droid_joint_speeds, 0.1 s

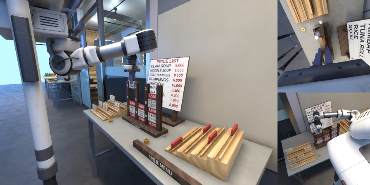R joints 44 103 -83 114 -76 91 -19, 667 107 293, 0 0 -100, 100 0 0, 9. Torso joints 656. Base. Camera 131 -670 391, 60 78 -18, 79 -61 -1

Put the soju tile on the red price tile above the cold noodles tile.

[0.00, 0.00, 0.00, 0.00, 0.00, 0.00, 0.00, 1.00, 0.000, 0.000, 0.000, 0.00]
